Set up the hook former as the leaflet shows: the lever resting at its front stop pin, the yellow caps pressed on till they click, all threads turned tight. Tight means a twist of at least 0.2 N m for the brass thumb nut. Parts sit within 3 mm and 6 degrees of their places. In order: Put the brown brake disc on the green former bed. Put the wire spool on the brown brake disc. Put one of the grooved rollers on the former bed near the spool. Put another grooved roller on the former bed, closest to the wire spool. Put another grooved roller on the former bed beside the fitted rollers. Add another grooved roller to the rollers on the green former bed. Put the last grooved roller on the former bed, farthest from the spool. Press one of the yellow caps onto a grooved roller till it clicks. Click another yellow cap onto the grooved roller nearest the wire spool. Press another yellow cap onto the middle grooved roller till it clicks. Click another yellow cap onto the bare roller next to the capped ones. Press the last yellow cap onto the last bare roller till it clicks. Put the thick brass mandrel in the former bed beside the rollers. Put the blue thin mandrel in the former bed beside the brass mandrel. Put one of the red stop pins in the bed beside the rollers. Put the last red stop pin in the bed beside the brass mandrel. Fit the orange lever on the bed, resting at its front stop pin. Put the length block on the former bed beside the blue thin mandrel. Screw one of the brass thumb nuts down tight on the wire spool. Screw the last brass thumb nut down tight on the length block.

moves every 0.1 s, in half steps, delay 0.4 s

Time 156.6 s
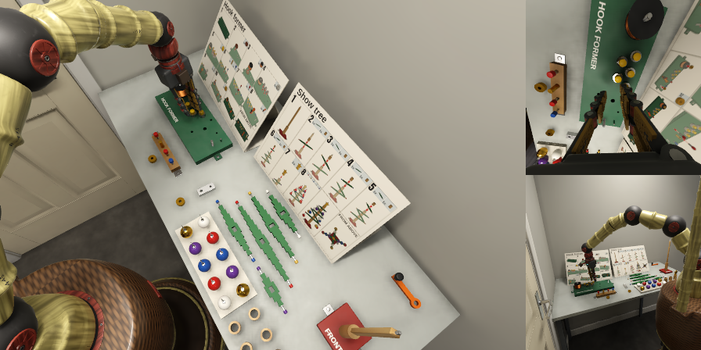C563 R438700407511599493569497573028e411572323

R449496443504524507500
R462496456502518507500
R474498468502512507500
R486498482501506504500
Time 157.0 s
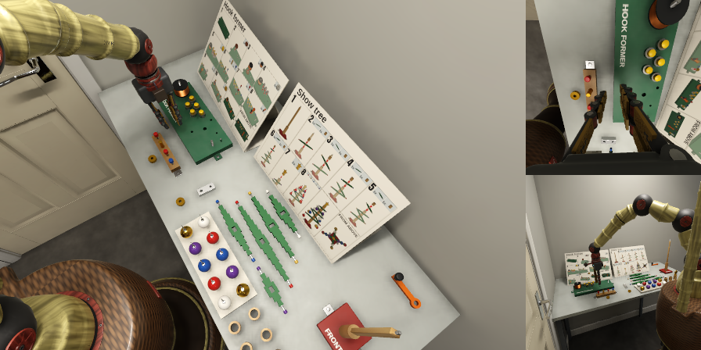C563 R423698391505600499583496555028e406561311

R496498493
hold
hold
hold
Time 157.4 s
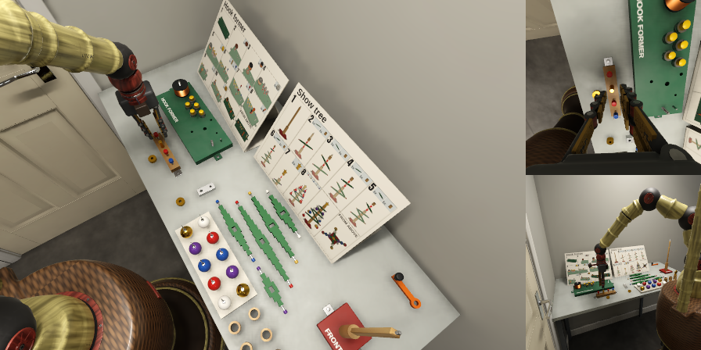C563 R416699383501600501589499545028e404557306

hold
R501510496
R503526497
R503538497
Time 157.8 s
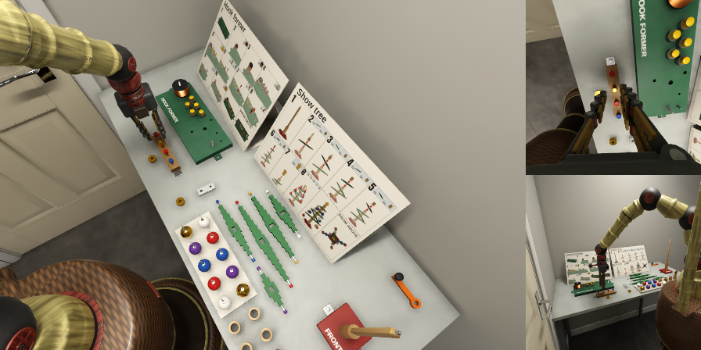C563 R416699383500600501590499545028e404557306

R501538498
R501532498
R501524496500500500472
R501512496
R501504498
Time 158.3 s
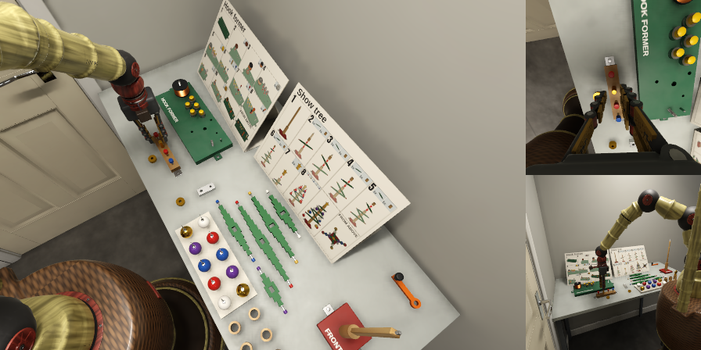C563 R416705383500600501590499545028e405561310

R501500498
hold
hold
hold
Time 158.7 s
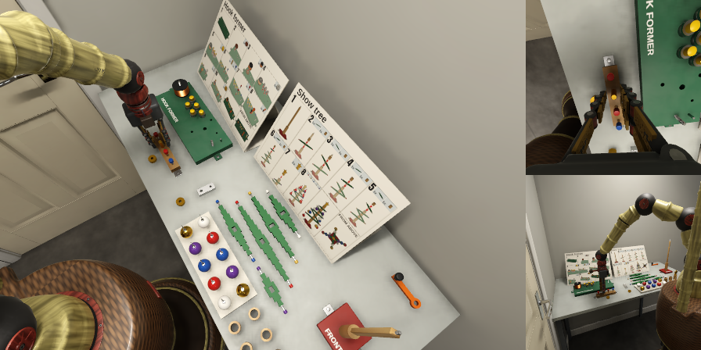C563 R416710383500600500590500545028e405563312

hold
hold
hold
hold
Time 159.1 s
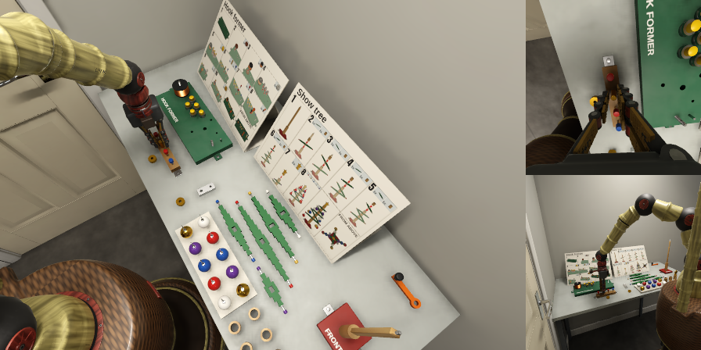C563 R416710383500600501590500545011e405564312

hold
R499490498
R499482498
R501472498
